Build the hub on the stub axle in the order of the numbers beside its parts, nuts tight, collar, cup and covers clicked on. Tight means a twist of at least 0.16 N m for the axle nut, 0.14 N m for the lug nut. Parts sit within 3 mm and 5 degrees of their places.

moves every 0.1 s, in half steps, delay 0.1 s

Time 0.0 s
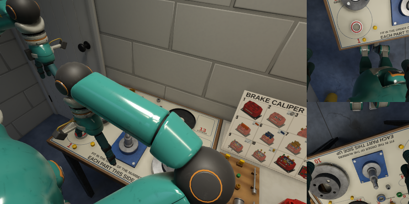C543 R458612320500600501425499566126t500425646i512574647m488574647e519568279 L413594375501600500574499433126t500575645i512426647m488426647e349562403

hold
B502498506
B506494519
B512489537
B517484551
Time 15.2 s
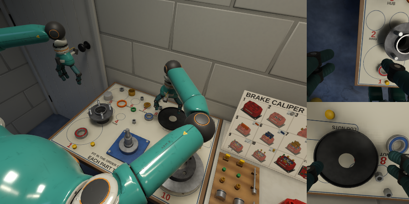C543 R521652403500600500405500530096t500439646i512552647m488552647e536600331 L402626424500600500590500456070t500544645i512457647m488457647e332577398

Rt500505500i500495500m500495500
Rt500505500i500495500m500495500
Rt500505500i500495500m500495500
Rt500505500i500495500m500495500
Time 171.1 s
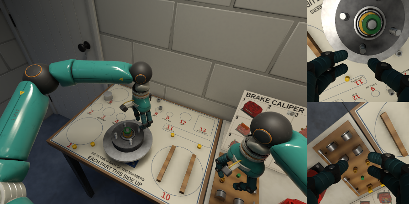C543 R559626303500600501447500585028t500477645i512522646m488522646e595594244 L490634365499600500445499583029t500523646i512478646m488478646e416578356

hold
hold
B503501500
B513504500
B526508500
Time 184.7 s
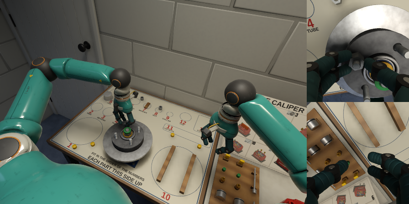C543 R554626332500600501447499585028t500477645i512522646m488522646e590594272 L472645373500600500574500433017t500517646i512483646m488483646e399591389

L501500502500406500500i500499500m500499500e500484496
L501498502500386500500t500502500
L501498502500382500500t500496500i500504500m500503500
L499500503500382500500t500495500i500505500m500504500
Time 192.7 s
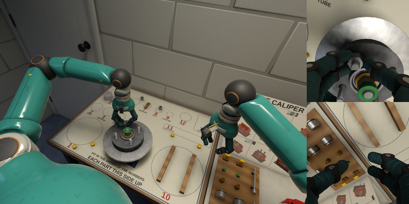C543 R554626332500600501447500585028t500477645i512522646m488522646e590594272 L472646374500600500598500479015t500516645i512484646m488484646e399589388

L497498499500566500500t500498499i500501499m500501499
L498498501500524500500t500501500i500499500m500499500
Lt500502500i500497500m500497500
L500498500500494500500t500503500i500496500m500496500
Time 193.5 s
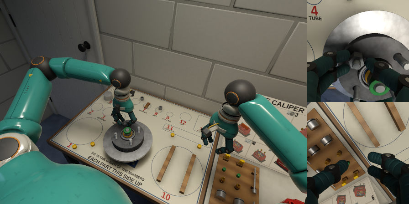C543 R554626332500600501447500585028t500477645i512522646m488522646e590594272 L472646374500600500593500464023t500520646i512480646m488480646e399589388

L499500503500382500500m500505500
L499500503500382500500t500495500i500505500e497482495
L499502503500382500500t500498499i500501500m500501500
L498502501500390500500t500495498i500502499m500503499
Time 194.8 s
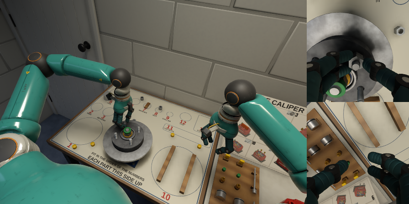C543 R554626332500600501447500585028t500477645i512522646m488522646e590594272 L472646374500600500563500578014t500515645i512485646m488484647e399585387

L501500497500618500500e500514504
L501500497500618500500t500493497i500505498m500508497
L501500497500618500500e502512504
L499500498500616500500t500491497i500506498
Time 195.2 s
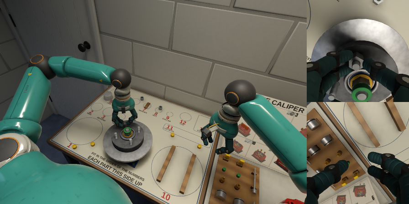C543 R554626332500600501447500585028t500477645i512522646m488522646e590594272 L472646374500600500600500501014t500515645i512485646m488484647e399588388

L499498498500608500500t500493498i500505499m500507498
L499498498500566500500t500498499i500501499m500502499
L500498500500524500500t500501500i500499500m500499500
Lt500502500i500498500m500498500
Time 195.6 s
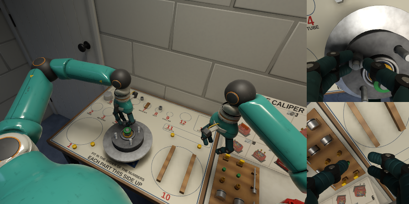C543 R554626332500600501447500585028t500477645i512522646m488522646e590594272 L472646373500600500575500434014t500515645i512485646m488484647e399591389

L500498500500494500500t500503500i500496500m500497500
L500498500500452500500m500497500e498486496
L501498502500406500500
L502498504500386500500m500499500
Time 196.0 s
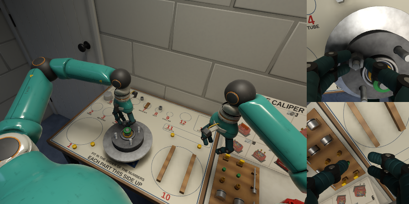C543 R554626332500600501447500585028t500477645i512522646m488522646e590594272 L472646373500600500583500445020t500518646i512482646m488481647e399590389

L499500503500382500500t500496500i500503501m500505500
L499500503500382500500e497482495
L499500503500382500500t500496500i500504500m500505500
L499502503502382499500t500499499i500501499m500502499
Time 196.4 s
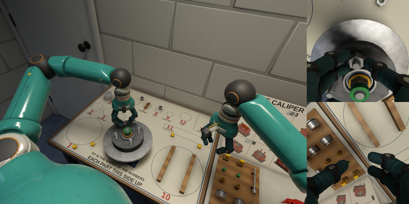C543 R554626332500600501447500585028t500477645i512522646m488522646e590594272 L472645374500600500598500519019t500517646i512482647m488481647e399587388

L498504501500398500500t500495498i500503498m500504498
L500502500500482500500t500491496i500506497m500506497e499494498
L500500500500570500500t500488496i500507498m500507498
L501500497500610500500t500489496m500507498
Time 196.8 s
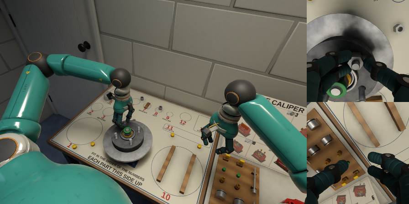C543 R554626332500600501447500585028t500477645i512522646m488522646e590594272 L472646374500600500564500577015t500516645i512484646m488484646e399585387

L501500497500618500500
L499500498500618500500e504510503
L498500496500618500500
L498500496500618500500
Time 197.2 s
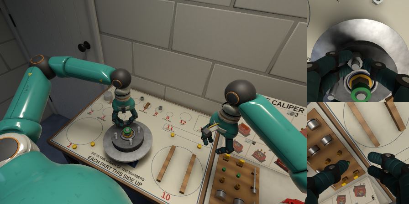C543 R554626332500600501447499585028t500477645i512522646m488522646e590594272 L472646374500600500600500501014t500515645i512484646m488484646e399588388

L497500499500608500500t500492497i500505498m500505498
L497498499500566500500t500497499i500502499m500502499
L498498501t500501500i500499500m500499500
L498498501500504500500t500502500i500498500m500498500
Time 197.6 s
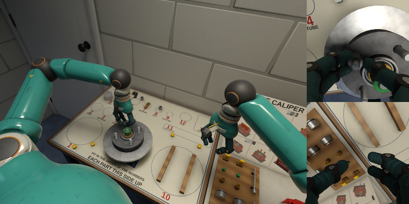C543 R554626332500600501447500585028t500477645i512522646m488522646e590594272 L472646373500600500575500434015t500516646i512484646m488484646e399591389

L498498501500494500500t500503500i500496500m500496500e501492497
L501498502500452500500e498486496
L501498502500406500500i500499500m500498500
L501500502500386500500t500502499
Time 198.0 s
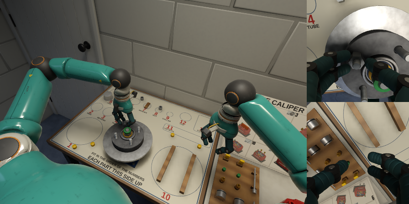C543 R554626332500600501447500585028t500477645i512522646m488522646e590594272 L472646373500600500584500445021t500519646i512481646m488481646e399590388

L501500502500384500500t500495499i500503500m500504500
L499500503500382500500t500495500i500504500e502482495
L499500503500382500500t500496500m500504500
L499502503500382500500t500501500i500504500m500504500
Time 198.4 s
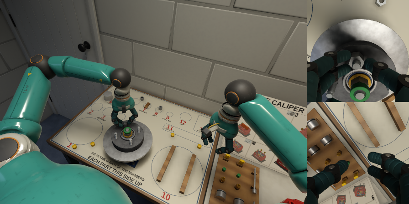C543 R554626332500600501448500585028t500477645i512522646m488522646e590594272 L472645374500600500596500530018t500517645i512482646m488483646e399587388

L499504503500398500500t500498499i500501500m500502499e495486496
L501502502500482500500t500494498i500502499m500505498
L502500499500570500500t500489496i500505498m500508497
L502500499500610500500i500506498m500509497
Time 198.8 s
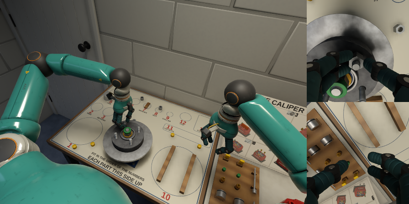C543 R554626332500600501447500585028t500477645i512522646m488522646e590594272 L472646374500600500564500577015t500516645i512485646m488483647e398585387

L501500497500618500500t500490496i500507498e502510504
L501500497500618500500m500509497
L501500497500618500500
L499500498500616500500
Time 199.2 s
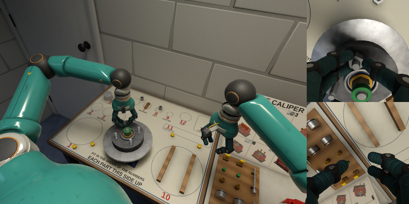C543 R554626332500600501447499585028t500477645i512522646m488522646e590594272 L472646374500600500599500512013t500514645i512486646m488483646e399588388

L499500498500608500500t500493498i500504499m500507498e501508502
L499498498500566500500t500498499i500501499m500502499
L498496501500524500500t500501500i500499500m500499500
Lt500502500i500498500m500498500
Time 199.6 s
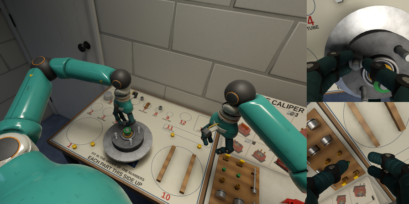C543 R554626332500600501447500585028t500477645i512522646m488522646e590594272 L472646373500600500576500434014t500515645i512485646m488483647e399590389

L500498500500492500500t500503500i500497500m500497500
L500500500500452500500i500497500
L501500502500408500500
L501500502500386500500
